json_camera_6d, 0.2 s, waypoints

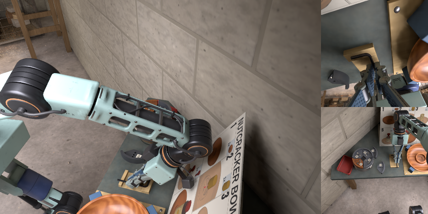R -79 214 766, -57 51 64, -29 60 -74, 4. Base. Camera 674, -1 -78 -62
{"arm": {"position": [-0.079, 0.214, 0.766], "rotation": [0.767, 0.612, 0.195, -0.292, 0.603, -0.743], "gripper": 0.004}, "base": [0.000, 0.000, 0.000]}

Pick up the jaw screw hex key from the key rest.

{"arm": {"position": [-0.079, 0.186, 0.747], "rotation": [0.761, 0.619, 0.192, -0.305, 0.603, -0.737], "gripper": 0.000}, "base": [0.000, 0.000, 0.000]}
